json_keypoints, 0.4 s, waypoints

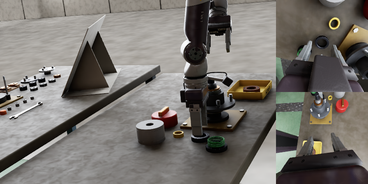R 387 -76 190, -4 64 -77, 100 5 0, 60. L 392 312 42, 1 0 -100, 0 -100 0, 68. Base. Camera 115 1550 520, 33 -90 -27, -94 -31 -12
{"right": {"points": [391.2, -153.3, 281.7, 347.2, -78.4, 189.8, 426.7, -74.4, 189.5]}, "left": {"points": [390.9, 311.8, 161.8, 391.9, 267.9, 41.8, 391.9, 355.7, 41.8]}, "base": [0.0, 0.0, 0.000]}

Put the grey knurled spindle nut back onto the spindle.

{"right": {"points": [391.3, -153.3, 281.8, 347.3, -78.4, 189.9, 426.8, -74.4, 189.6]}, "left": {"points": [391.4, 312.5, 135.3, 392.5, 268.8, 15.2, 392.7, 356.6, 15.4]}, "base": [0.1, 0.0, 0.000]}
